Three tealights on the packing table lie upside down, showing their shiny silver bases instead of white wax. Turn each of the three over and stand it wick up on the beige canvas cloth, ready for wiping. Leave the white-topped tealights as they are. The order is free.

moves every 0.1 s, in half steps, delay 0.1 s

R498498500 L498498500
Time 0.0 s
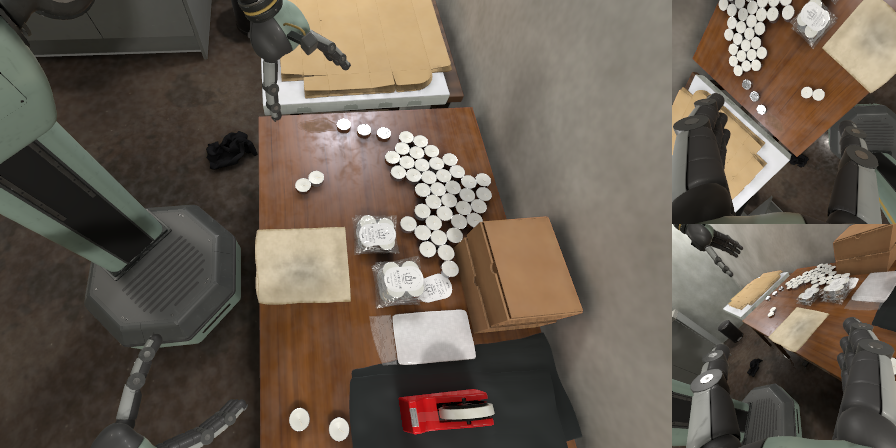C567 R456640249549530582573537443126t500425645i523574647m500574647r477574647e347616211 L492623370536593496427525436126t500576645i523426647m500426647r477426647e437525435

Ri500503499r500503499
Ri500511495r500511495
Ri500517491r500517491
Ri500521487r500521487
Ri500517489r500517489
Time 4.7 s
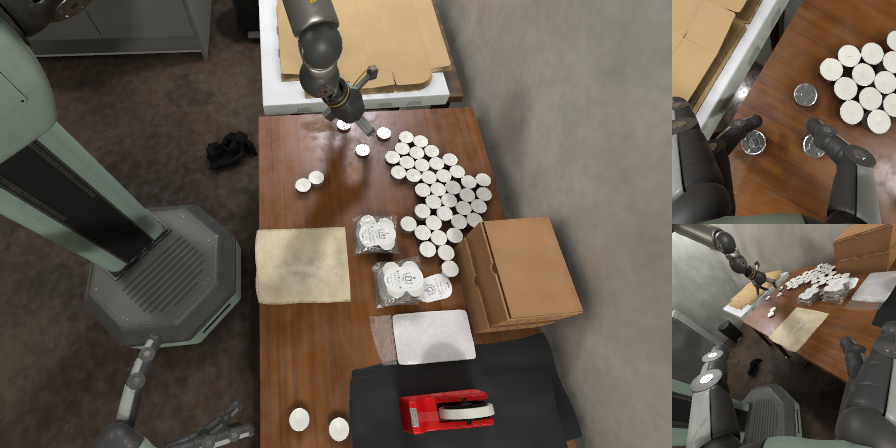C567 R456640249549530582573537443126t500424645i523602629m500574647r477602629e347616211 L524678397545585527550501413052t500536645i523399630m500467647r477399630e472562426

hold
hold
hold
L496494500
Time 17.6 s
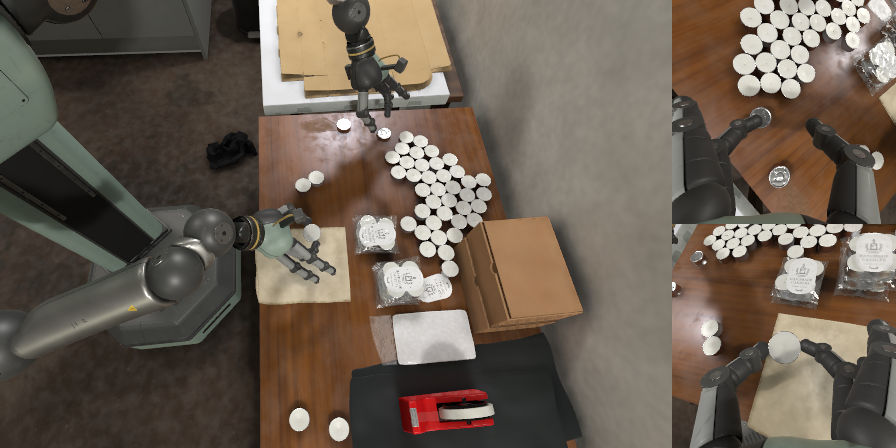C567 R494673319562573528534507406034t500474645i523593637m500526647r477593637e383642261 L533672394536583458441485420051t500535645i523402633m500467647r477402633e461549434

R498528500480504514500e524492542 L508530522518506484500i500496496
R496516500486504508500e514496530 L502516514512504490500r500496496
R496506500 L498506504i500496497r500496496
L498500500502500498500
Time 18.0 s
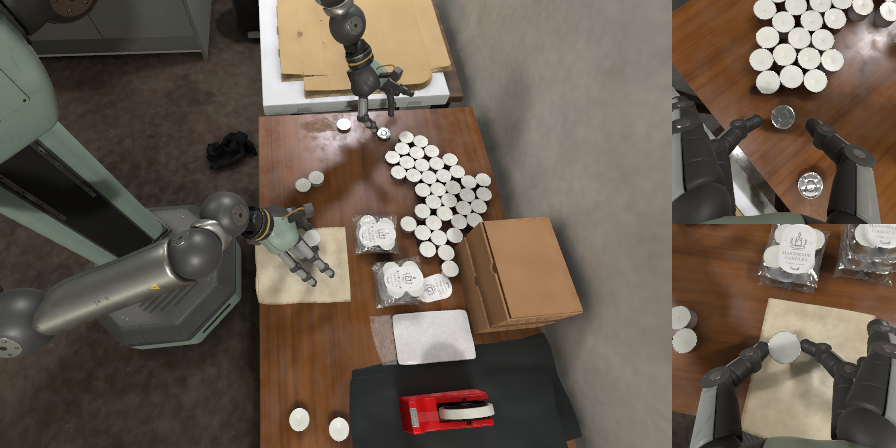C567 R494679319556582516531498405034t500474645i523593637m500526647r477593637e388641269 L536678398542584466437500422051t500535645i523401632m500467647r477402633e464553433

R498498500500500502500 Lr500496496
R498498500 Li500499499
hold
hold
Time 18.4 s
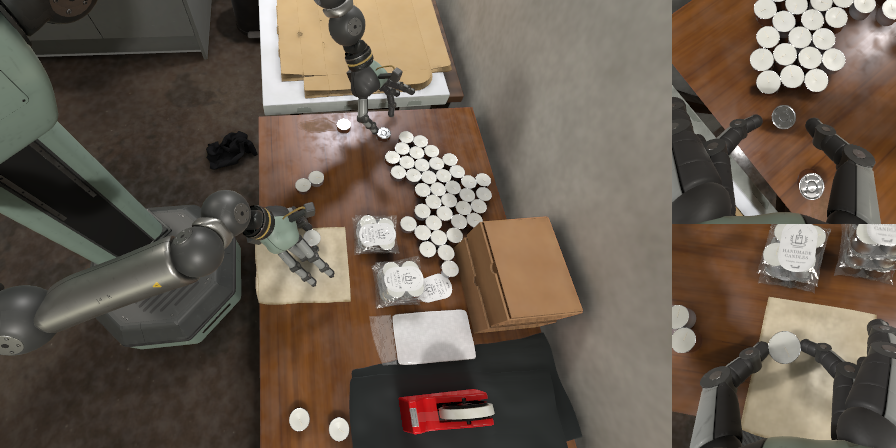C567 R494679319555582516531498405034t500474645i523593637m500526647r477593637e389640269 L536679398543584466437501422051t500535645i523397629m500467647r477402633e464553433

R498500500 L498500498r500496496
R498504500 L500508498
R500512500 L504522496
R502522502500500498500 L506536494t500498500m500502500
R504526502 L506538494t500494500m500506500
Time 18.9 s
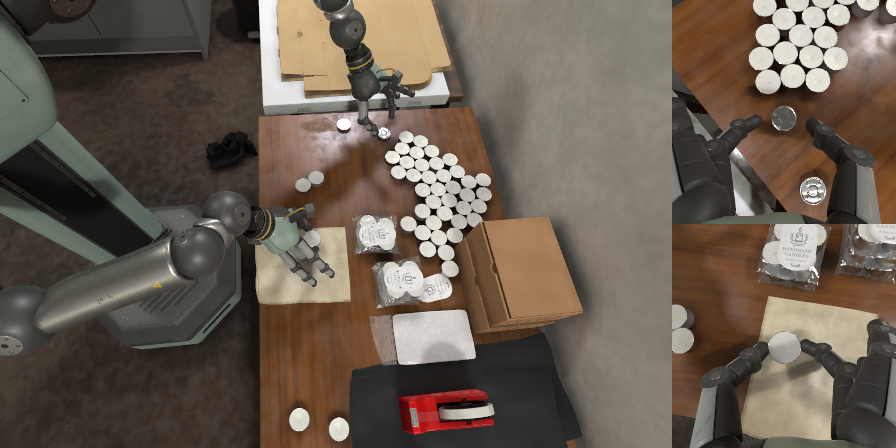C567 R495681320555582516531498405034t500474645i523593637m500526647r477593637e388640269 L537682397543584466437501422051t500535645i523398629m500467647r477402633e465559434

R502524502t500501500m500496499 L502532496t500491500m500509500
R500514502m500499500 L498520498t500489500m500511500
R498506500t500499500m500501500 L496508500t500488500m500512500
R498500500 Lt500496499i500501501m500505499r500496497
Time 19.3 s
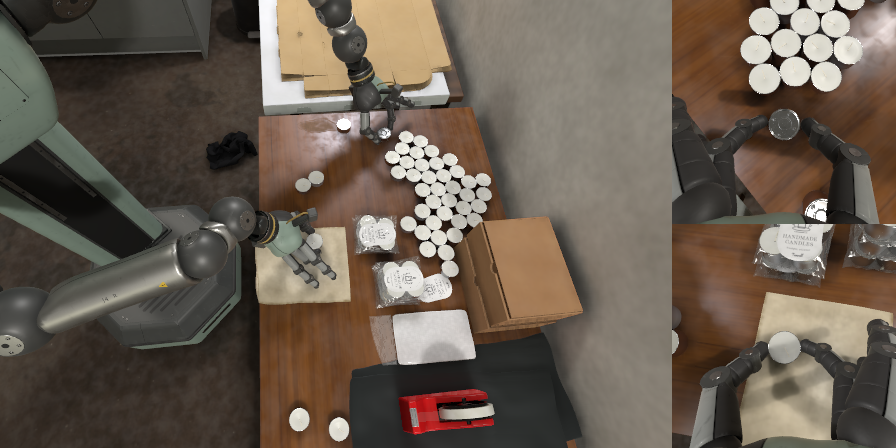C567 R495686320555582516531498405034t500474645i523593637m500526647r477593637e388641269 L538688396543584466437501422037t500528645i523398629m500475647r477402633e465564436

Rt500499500m500501500 Li500504504m500504498r500498498
Rt500499500m500501500 Li500505504r500500499
Rt500497500m500503500 L496504502r500502501
R498498500t500493500i500503498m500506500r500503498 Li500503502r500505504
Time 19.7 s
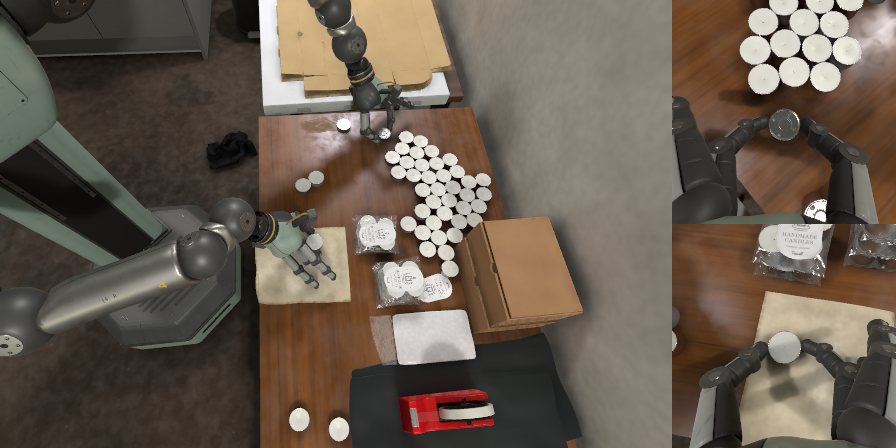C567 R495686320556582516531498405037t500473645i523593637m500527647r477593637e388641269 L538688396543584466437500422034t500528645i523402633m500476647r477402632e465565436

Rt500493500i500506495r500506495 Li500504503r500503503
Ri500507494r500507494 Li500504503r500504503
Ri500506495r500506495
R498496500t500498500i500505496r500505496 L496502502
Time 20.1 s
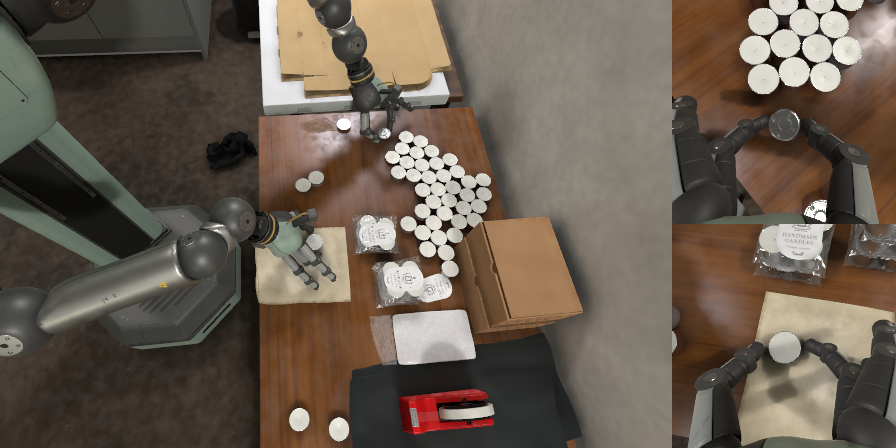C567 R495686320556582516531498405049t500466645i523599632m500533647r477599632e388641269 L538688396543584466437500422034t500527645i523406636m500476647r477406636e465565436

R498492500i500503498r500503498 L496496502
R496482500 L496486502
R494466498502500500500 L496466500500500500500
R492450496506502498500 L494448494498498504500
